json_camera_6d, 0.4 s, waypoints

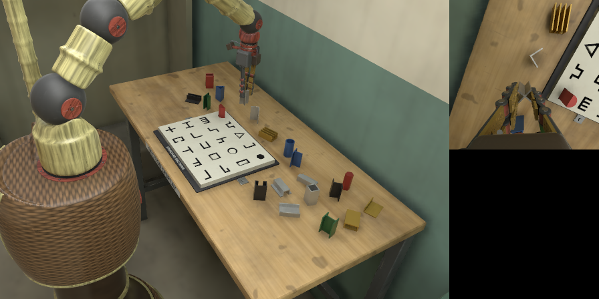R 80 -229 1583, -4 79 61, -54 50 -68, 24. Base. Camera 876, 4 -79 -61
{"arm": {"position": [0.080, -0.229, 1.583], "rotation": [0.840, 0.358, -0.408, -0.541, 0.496, -0.679], "gripper": 0.024}, "base": [0.000, 0.000, 0.000]}

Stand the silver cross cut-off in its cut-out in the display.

{"arm": {"position": [0.081, -0.236, 1.578], "rotation": [0.840, 0.359, -0.407, -0.541, 0.494, -0.681], "gripper": 0.000}, "base": [0.000, 0.000, 0.000]}
